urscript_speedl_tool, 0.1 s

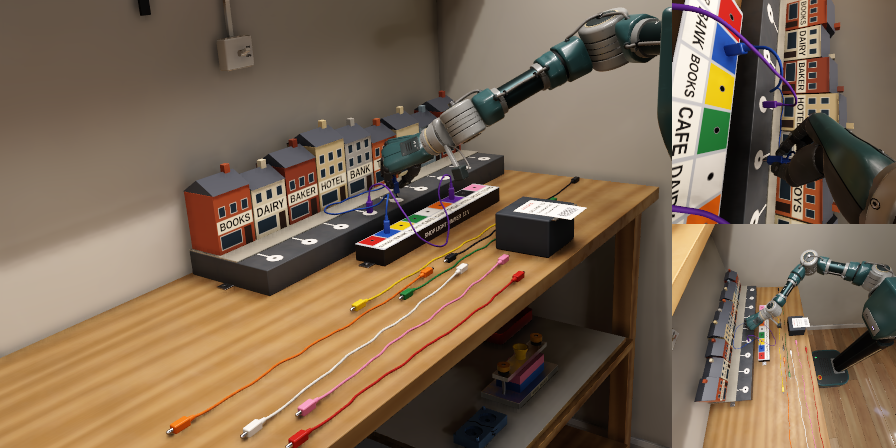R 87 458 1596, -19 72 67, -98 -9 -18, 4, tips 16 29 125, 18 51 125, 6 45 62, -10 44 55, -22 42 50. Base. Camera 550, -3 32 95, 100 8 0

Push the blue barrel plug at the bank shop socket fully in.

speedl(in_tool([-0.002, -0.005, 0.009, -0.04, 0.08, 0.05]), a=5)
rq_move(255)
set_thumb([0.000, 0.000, 0.000])
set_index([0.000, 0.000, 0.000])
set_middle([0.000, 0.000, 0.000])
set_ring([0.000, 0.000, 0.000])
set_little([0.000, 0.000, 0.000])
set_base([0.000, 0.000, 0.00])
